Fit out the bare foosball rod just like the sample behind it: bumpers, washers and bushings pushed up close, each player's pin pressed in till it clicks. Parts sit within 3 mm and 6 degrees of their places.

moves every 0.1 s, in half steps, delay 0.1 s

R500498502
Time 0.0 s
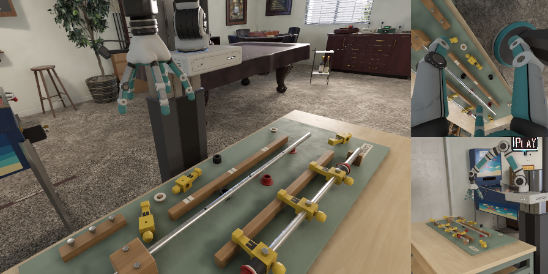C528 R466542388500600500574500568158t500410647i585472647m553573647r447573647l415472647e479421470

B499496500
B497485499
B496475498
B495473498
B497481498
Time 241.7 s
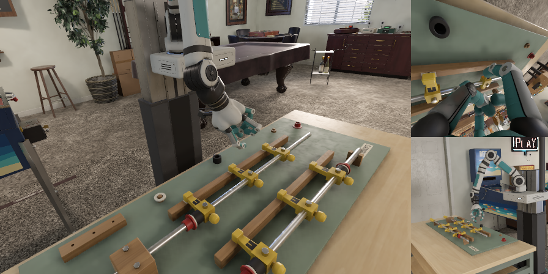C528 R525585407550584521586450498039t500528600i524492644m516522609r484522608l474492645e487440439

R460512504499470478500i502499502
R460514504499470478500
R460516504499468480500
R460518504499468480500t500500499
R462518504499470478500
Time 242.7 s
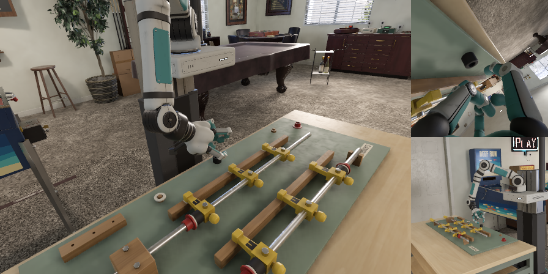C528 R505594409559563550551423538039t500528600i527491646m516522609r484522608l473491647e471461422

R490506502498490494500
R494502502
Rt500500499
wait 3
Rt500500501
hold
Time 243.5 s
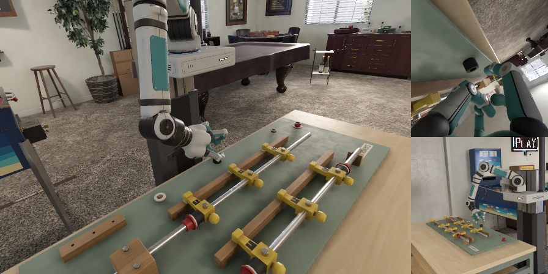C528 R503595409558561553545421541039t500528600i527491646m516522609r484522608l473491647e470465420

hold
hold
hold
R502498504t500500499
hold
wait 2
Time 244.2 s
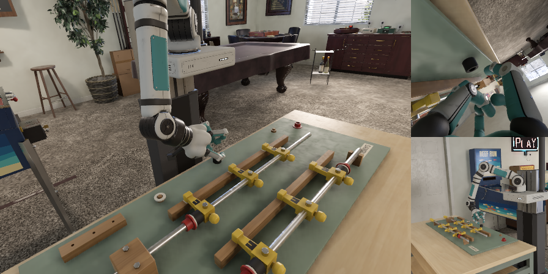C528 R503595410558561553545421541039t500528600i527491646m516522609r484522608l473491647e470464420

R500504502t500500501
R500510502
R502518502
R502524504
R500524504
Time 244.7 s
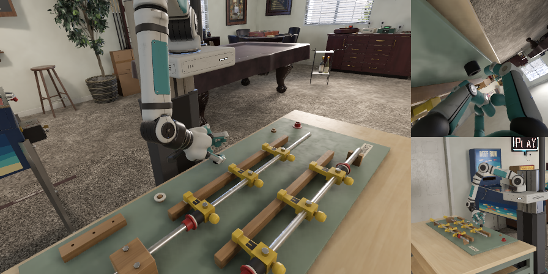C528 R504598410558561553545421541039t500528601i527491646m516522609r484522608l473491647e470466419

R500520502t500500499
R500514502
R500508502
R500502502
Rt500500501
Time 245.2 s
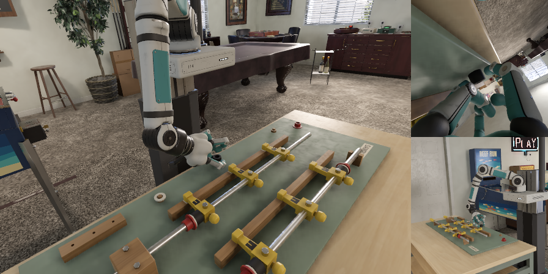C528 R504603410558561553545421541039t500528599i527491646m516522609r484522608l473491647e470471418

hold
hold
Ri494502501l506502501
hold
Rt500500499i494502501l506502501
Ri494502500l506502500
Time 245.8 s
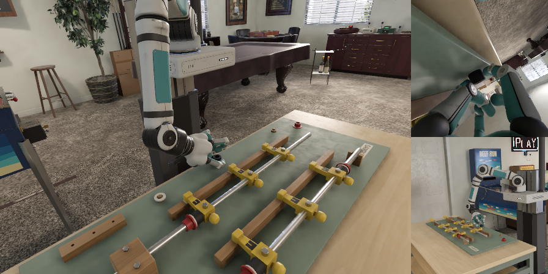C528 R504603410558561553545421541039t500528600i523492648m516522609r484522608l477493648e470471418

Ri494502500l506502500
Ri494502500l506501500
Ri494502500l507501500
Ri494501500l508500499
Ri492500499l509500498
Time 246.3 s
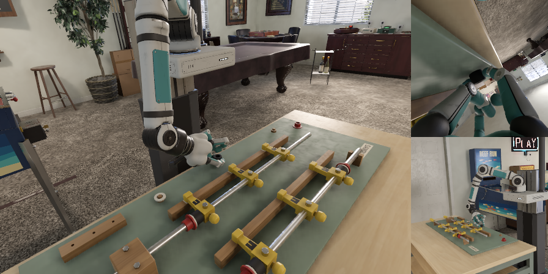C528 R504603410558561553545421541039t500528599i521494650m516522609r484522608l479494651e470471418

Ri490500497
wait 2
R500496504
R500490504
R502480502500500502500
R504472504502498502500
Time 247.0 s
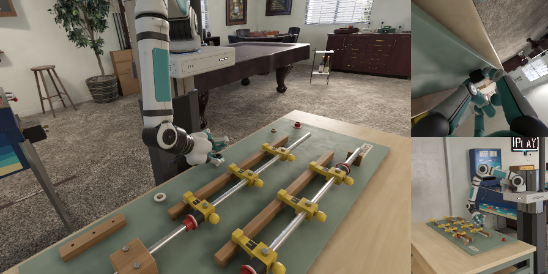C528 R504601410558562553546421541039t500528599i520494651m516522609r484522608l480494651e470470418

R512468507504496506500
R524466507506494510500
R536468512507490516500
R543472516509486522500
R551476516509484528500
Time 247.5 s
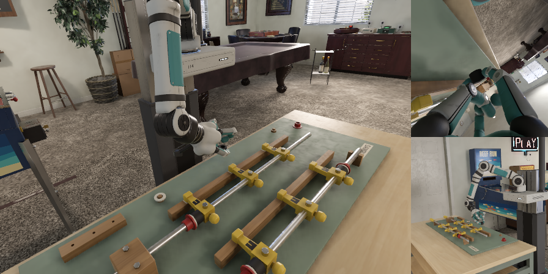C528 R509593412548564559551424541039t500528600i520494651m516522609r484522608l480494651e476463421

R557478519509482530500
R561478521507482532500
R563478521503484532500
R563478521500484534500
R561480521498484534500
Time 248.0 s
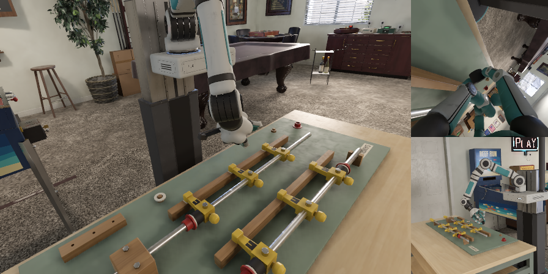C528 R524588417518571568565439546039t500528599i520494651m516522609r484522608l480494651e495458426

R561482523494486534500
R561480523493486532500
R561482523489486532500
R561488523485488531500
R563492523483488529500
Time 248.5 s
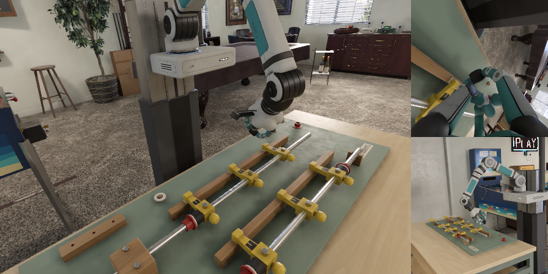C528 R540584422486577563573465559039t500528600i520494651m516522609r484522608l480494651e514456435

R561496523481488529500
R561500523479488527500
R561504523475488525500
R561506525473490523500
R559506525471490519500
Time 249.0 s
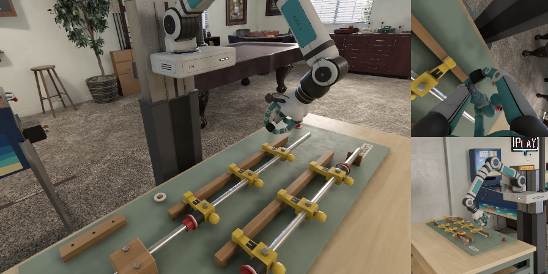C528 R556584428460581543571497571039t500528599i520494651m516522609r484522608l480494651e530458446

R559504523469490517500
R559504523467490515500
R559506525465490510500
R557504525464490508500
R557504525464490504500
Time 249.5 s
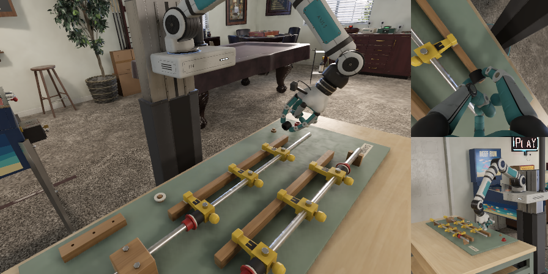C528 R573586434446583514563529572039t500528599i520494651m516522609r484522608l480494651e543462459

R557506523464490502500
R557508523464492498500
R555512523464492496500
R553518522464492492500
R551524522466492490500
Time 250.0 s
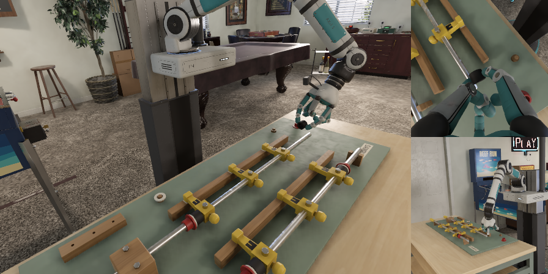C528 R588589439445582482557552563039t500528600i520494651m516522609r484522608l480494651e552466473

R543528518470492489500
R532530511476492491500
R520528507482494491500
R512522505488496493500
R502514500492498496500
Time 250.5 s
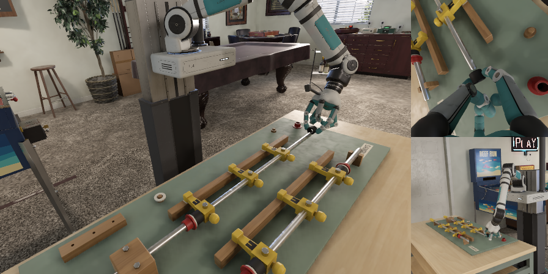C528 R598597442454579461558561554039t500528599i520494651m516522609r484522608l480494651e557473481

R498508498
R496504498
hold
R496498500
hold
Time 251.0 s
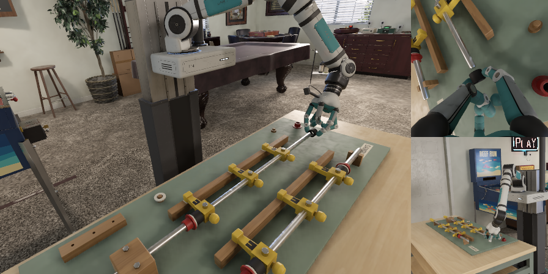C528 R599599441455579459559561553039t500528600i520494651m516522609r484522608l480494651e558475482

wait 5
R496498500
R494498498
hold
R498496500
hold
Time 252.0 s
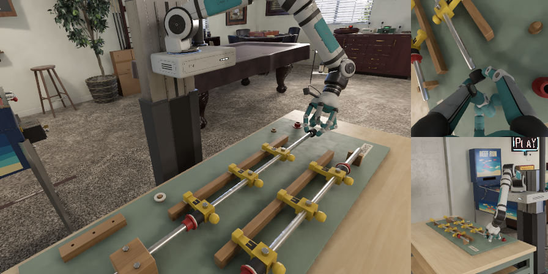C528 R598599441455579459559561553039t500528600i520494651m516522609r484522608l480494651e558475482

hold
R494498500
R492498498502498500500
R492496496502498498500
R490496494502498496500
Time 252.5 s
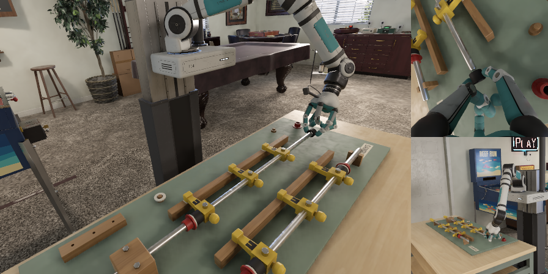C528 R598599441455579459558561554039t500528599i520494651m516522609r484522608l480494651e557474482

R488496491
R490496492
R490498494
R490498494
R488498493
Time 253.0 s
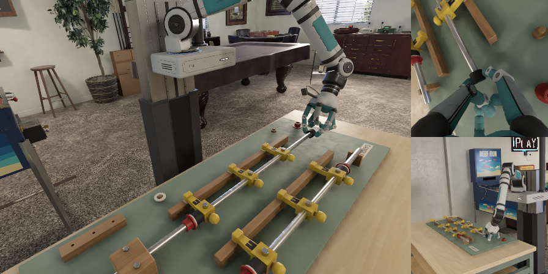C528 R596598439456580459559560555039t500528600i520494651m516522609r484522608l480494651e556472481

R490498494
R492498494
R494496496
R494496498
hold
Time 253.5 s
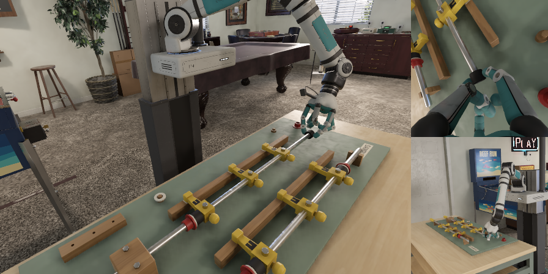C528 R594598437456580459559560555039t500528599i520495651m516522609r484522608l480493651e556471480

hold
hold
R490498494
R481498485
R465498472
R454498460
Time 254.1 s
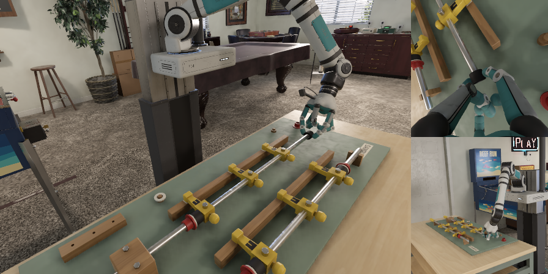C528 R592598436456580459559560555039t500528599i520495651m516522609r484522608l479493652e555470479

R442498449
R437498443
R433498441
R433498443
R438498447
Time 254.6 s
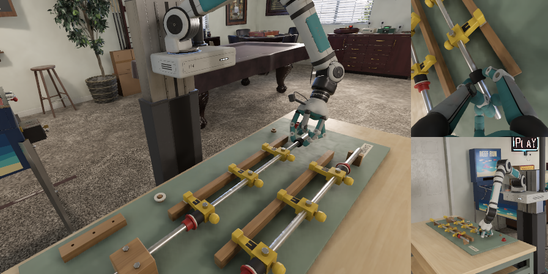C528 R578598422457580459559560555039t500528600i521494651m516522609r484522608l479493652e550465470

R448498456
R461498468
R475498481
R486498489
hold
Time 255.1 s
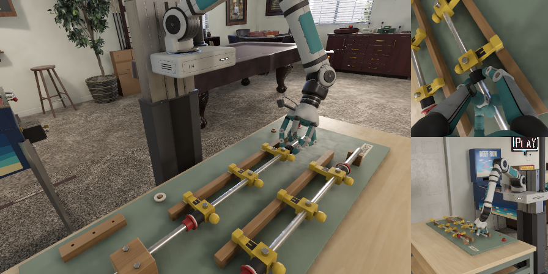C528 R566598412457580459559560555039t500528599i521494651m516522609r484522608l479493652e545462463

hold
hold
hold
R496498498
R494498498
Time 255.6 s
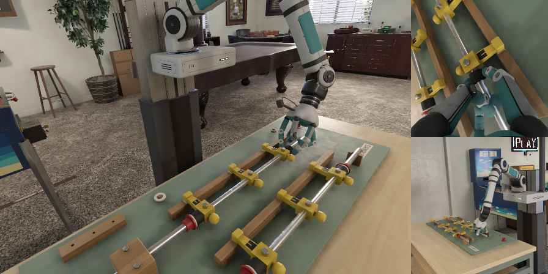C528 R566598411456580459559560555039t500528600i521494651m516522609r484522608l479493652e545462463

R492498496
R492498494
R492498494
R492498496
R492498496
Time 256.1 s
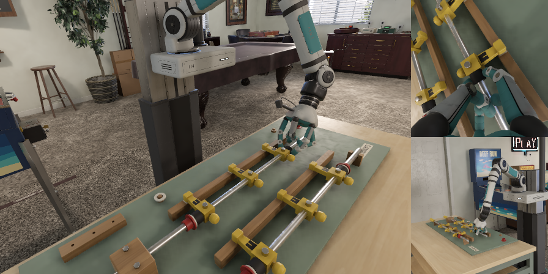C528 R564598410457580459559560555039t500528599i521495651m516522609r484522608l480494651e544461462

hold
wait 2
Ri506497500l494497500
hold
Ri505496500
Ri504497499l496498499
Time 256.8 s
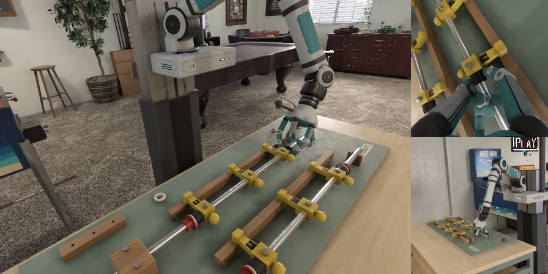C528 R564598410457580459559560555039t500528599i524494651m516522609r484522608l477493651e544461462

Ri504498499l496498499
Rl496498499
Ri502499498l497499499
Ri500500498l499500498
Ri499500498l501500498
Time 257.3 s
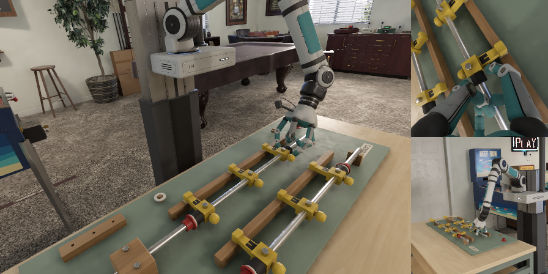C528 R564598410456580459559560555039t500528600i529491649m516522609r484522608l471491650e544461462

Ri499500498l502500498
hold
Rl501500499
hold
R498492500
R496486500
R494478500502500500500
R492472498504502500500
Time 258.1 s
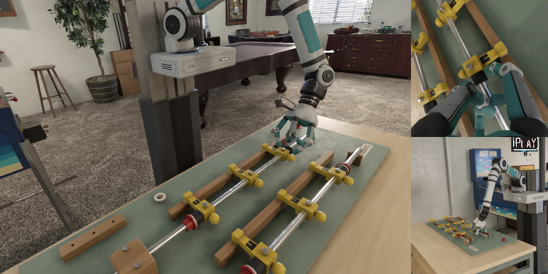C528 R564597410456580459559560555039t500528600i527491646m516522609r484522608l473491647e543460462

R484468493506506500500
R474468489510510502500
R463472482516514505500
R453476478522518503500
R443480473526522503500
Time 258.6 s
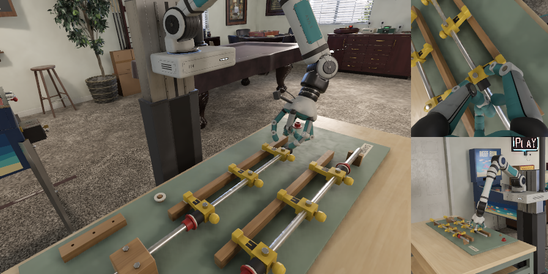C528 R559590408452582469561557555039t500528599i527491646m516522609r484522608l473491647e538455459

R437484471528524503500
R433488471528524499500
R433490471528524495500
R433490469528522493500
R433492469528522491500
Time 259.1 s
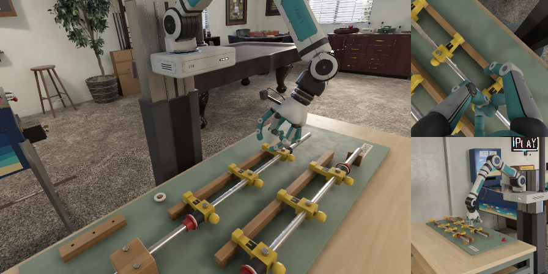C528 R543586401449586500573543554039t500528600i527491646m516522609r484522608l473491647e528454447

R433494471529522487500
R433494471527522483500
R431496473525522481500
R431496473523522479500
R433496473519522477500
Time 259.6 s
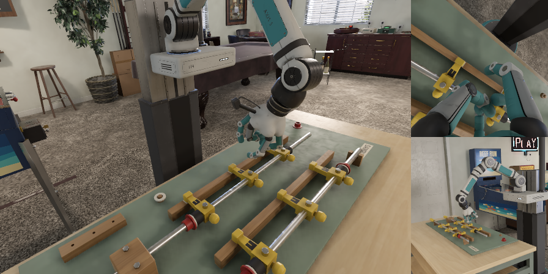C528 R526585394464588532587519546039t500528599i527491646m516522609r484522608l473491647e513456435

R433496471517520475500
R433498473515520473500
R435500475513520473500
R435500477509520470500
R435498477507520468500
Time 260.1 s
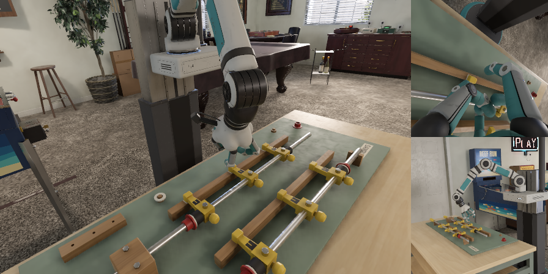C528 R509585387493586550595491529039t500528600i527491646m516522609r484522608l473491647e495459426

R435498477503520468500
R437500477501518468500
R437498477497518468500
R439498479495520470500
R439502481491520470500
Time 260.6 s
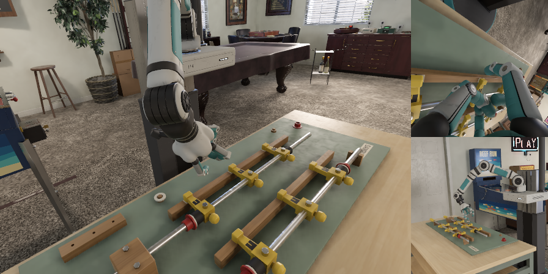C528 R493584380527582551592462512039t500528599i527491646m516522609r484522608l473491647e476462421

R441506481489520469500
R441510481487520471500
R443516481485520473500
R443522483481520473500
R445526483479520475500
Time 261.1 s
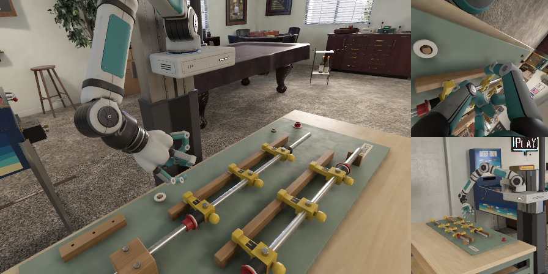C528 R478587374557574536579439501039t500528600i527491646m516522609r484522608l473491647e458467421

R447526484479520477500
R451524486479520479500
R456520488481518483500
R466518490483514487500
R476512495488510491500
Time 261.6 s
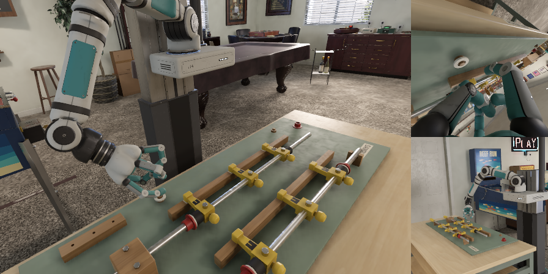C528 R465593368575565511565424501039t500528599i527491646m516522609r484522608l473491647e443475422

R486506497492506496500
R494502500
hold
R500498502
hold
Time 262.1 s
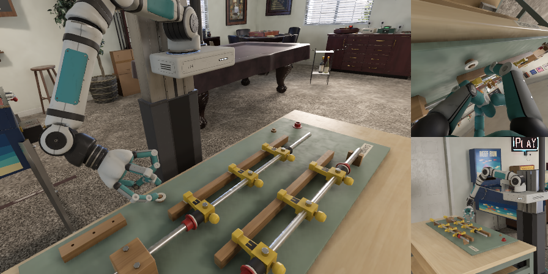C528 R462595367578562504562421502039t500528599i527491646m516522609r484522608l473491647e439478423

hold
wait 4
R504498504
hold
hold
hold
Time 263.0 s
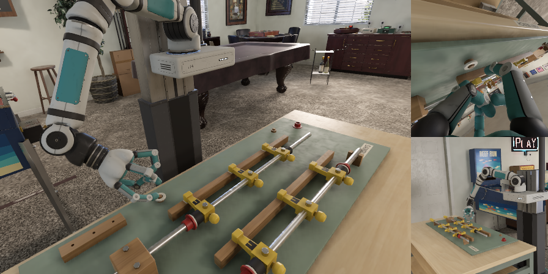C528 R462595367578562504562422502039t500528599i527491646m516522609r484522608l473491647e440477423

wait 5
R502504502
R502510502
R500520502
R500524500
R500524500
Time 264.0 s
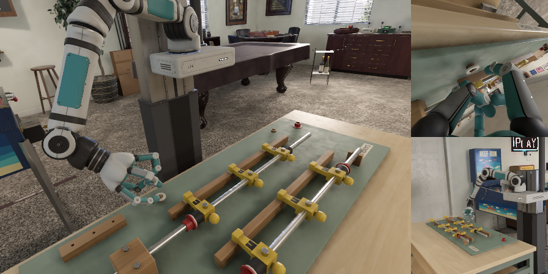C528 R462599367578562504562421502039t500528599i527491646m516522609r484522608l473491647e439479422

R500520502
R500514502
R500508502
hold
hold
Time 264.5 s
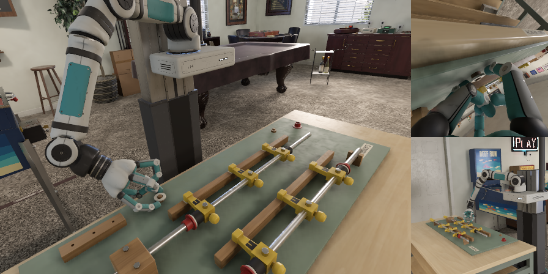C528 R462603367578562504562421502039t500528600i527491646m516522609r484522608l473491647e439484421

hold
Ri494502501l506502501
hold
Ri494502501l506502501
Ri494502500l506502500
Ri494502500l506502500
Ri494501500l506502500
